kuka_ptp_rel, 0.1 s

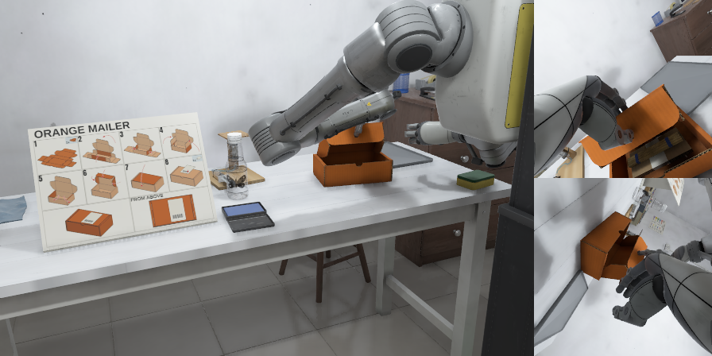R joints 47 50 -107 128 -51 -82 28, 492 -124 891, 93 -30 -20, 31 95 0, 23, tips 15 31 134, 25 70 136, 6 70 135, -11 71 132. L joints 41 36 -63 126 2 -84 70, 585 49 913, 28 -6 -96, -94 21 -29, 29, tips 15 -28 134, 25 -73 135, 7 -73 135, -12 -72 131. Torso joints 718. Base. Camera -699 803 1263, 89 -32 -32, -35 -94 -3

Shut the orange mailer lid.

R: GRIP(23.7)
L: PTP_REL {A1 -2.58, A2 0.22, A3 -1.17, A4 -0.37, A5 -6.54, A6 2.59, A7 1.32}
L: GRIP(13.8)
